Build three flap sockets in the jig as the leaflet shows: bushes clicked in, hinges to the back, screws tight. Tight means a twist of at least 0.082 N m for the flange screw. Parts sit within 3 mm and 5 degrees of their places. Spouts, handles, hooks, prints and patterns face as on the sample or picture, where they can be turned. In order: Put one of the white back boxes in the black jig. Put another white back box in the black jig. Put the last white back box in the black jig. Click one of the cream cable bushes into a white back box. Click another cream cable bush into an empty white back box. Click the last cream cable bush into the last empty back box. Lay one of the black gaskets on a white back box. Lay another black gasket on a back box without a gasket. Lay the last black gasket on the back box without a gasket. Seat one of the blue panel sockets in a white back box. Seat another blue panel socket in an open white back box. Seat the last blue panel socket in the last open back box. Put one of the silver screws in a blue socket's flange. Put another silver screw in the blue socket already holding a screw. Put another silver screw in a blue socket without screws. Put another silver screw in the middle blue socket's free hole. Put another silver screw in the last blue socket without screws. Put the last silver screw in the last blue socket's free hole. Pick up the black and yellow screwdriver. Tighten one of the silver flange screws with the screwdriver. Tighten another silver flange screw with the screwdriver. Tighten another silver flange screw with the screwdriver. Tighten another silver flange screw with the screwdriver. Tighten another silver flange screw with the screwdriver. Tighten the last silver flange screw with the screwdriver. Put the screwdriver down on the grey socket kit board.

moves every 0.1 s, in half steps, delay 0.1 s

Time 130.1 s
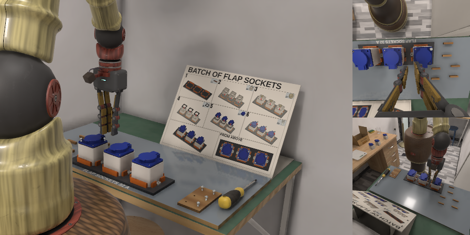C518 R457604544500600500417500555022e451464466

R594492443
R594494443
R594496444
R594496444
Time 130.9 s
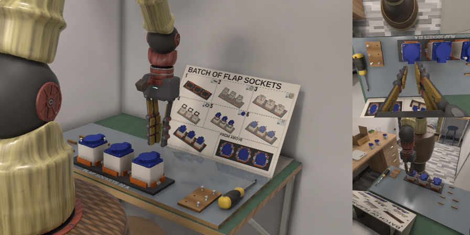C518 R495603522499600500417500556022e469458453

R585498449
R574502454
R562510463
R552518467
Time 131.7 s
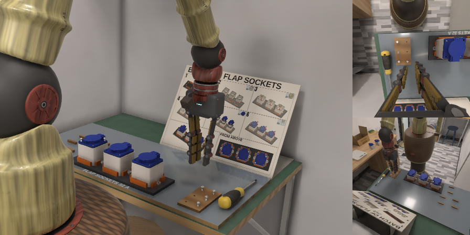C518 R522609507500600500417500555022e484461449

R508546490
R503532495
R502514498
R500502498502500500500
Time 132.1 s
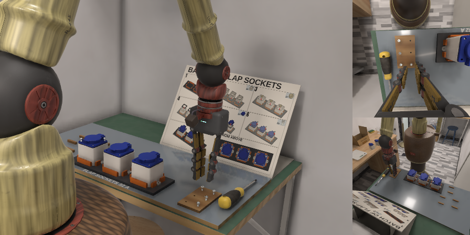C518 R524619505500600499417500555022e488467452

hold
hold
hold
R502508498
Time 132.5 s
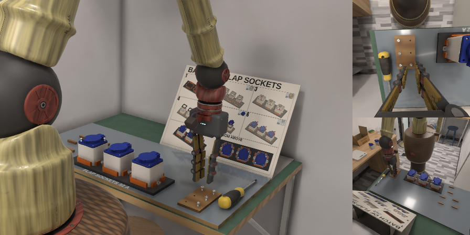C518 R524620505500600500417500556022e488467452

R502516498
R501520496
R500514498500500500485
R499510496
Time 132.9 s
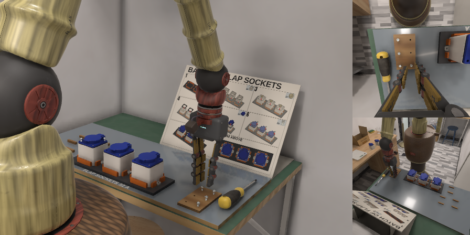C518 R525623505500600500417500555022e489469454

R499504496
R499500496
hold
hold
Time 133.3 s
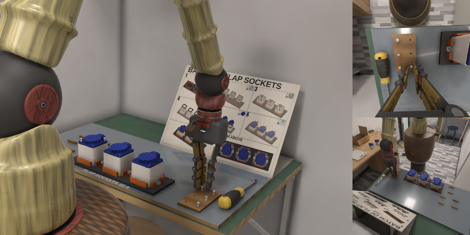C518 R524625505500600500417500555011e489471454

hold
hold
R502498498500500500497
hold
hold
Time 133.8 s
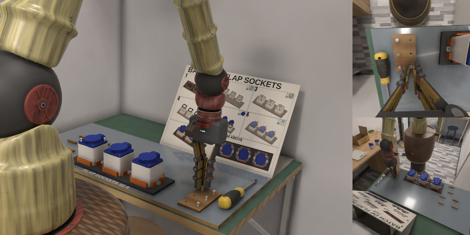C518 R524625505500600500417500555008e489471454

R500478498
R500460498
R498440500
R489434498
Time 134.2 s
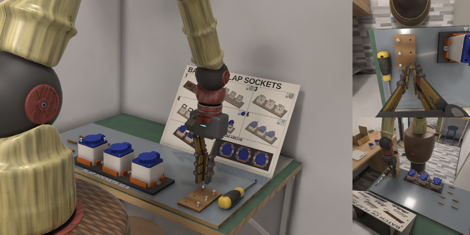C518 R524620505500600500417500555008e488468453

R483430506
R471438508
R460450513
R450458517
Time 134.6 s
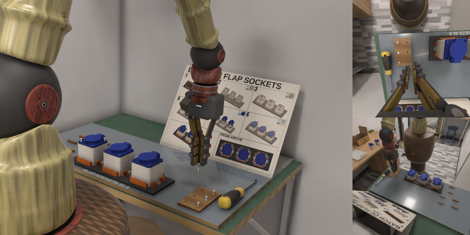C518 R520607507500600500417500555008e483461448

R439468519
R429474523
R416480528
R405482532
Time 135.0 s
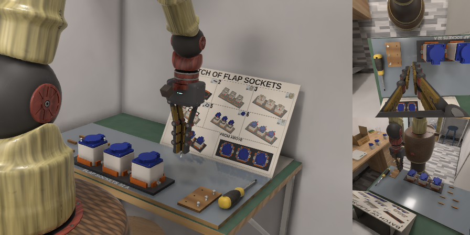C518 R507602512501600500417501556008e475456447

R396484532
R394482532
R395482534
R397484534
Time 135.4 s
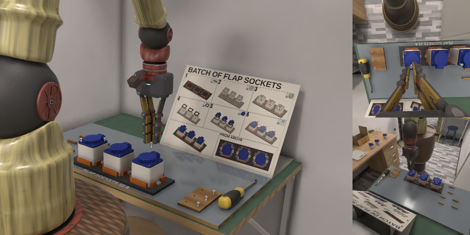C518 R486599519501600500417501556008e464454449

R401486533
R406490530
R419500525
R433512520
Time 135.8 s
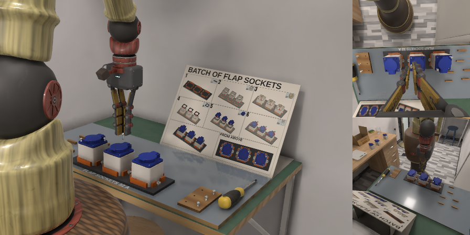C518 R466597526501600500417501556008e455454451

R452524514
R467534509
R482534502
R494528499
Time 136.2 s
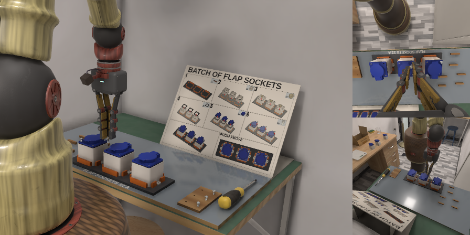C518 R456603529501600499417501555008e450457456

R500514498
R502502498
hold
hold
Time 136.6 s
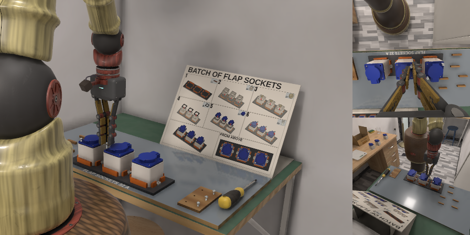C518 R456606529500600500417500555008e450459458

hold
R502500498
R502504498
R501506496
R499504496
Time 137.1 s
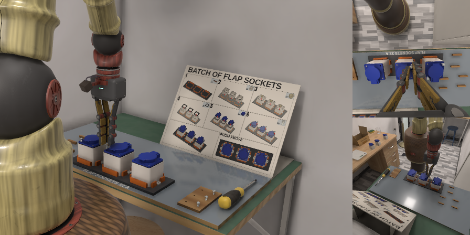C518 R456607529500600500417500555008e450460459

R499502496
hold
R502498498
R502498498
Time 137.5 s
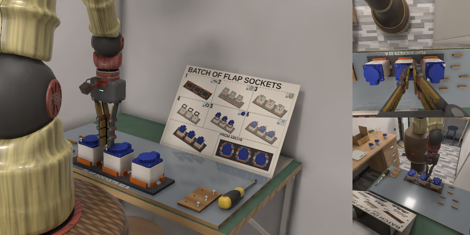C518 R456608529500600500417500555008e450460459

hold
hold
R499498496500500500509
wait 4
R501498496
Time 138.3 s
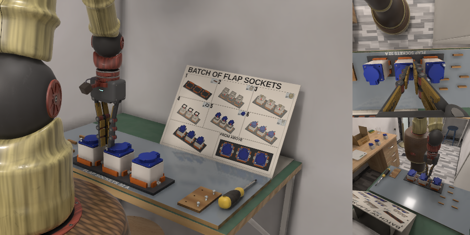C518 R456608529500600500417500555015e450460459

hold
hold
hold
R503486495
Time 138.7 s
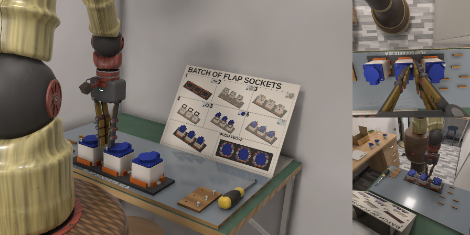C518 R456608529500600500417500555016e450460459

R507472492500500500505
R524466487
R544470476
R569482461
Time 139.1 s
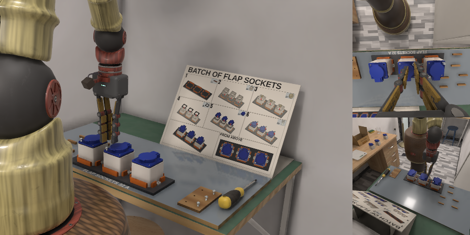C518 R459603527500600500417500555017e451458457

R586490453
R595500447
R597504447
R599506445
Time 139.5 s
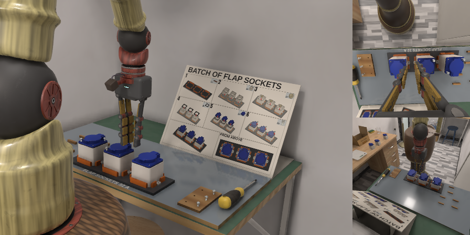C518 R476602518500600500417500555022e459455451

R599506445
R599504447
R599504447
R599506445
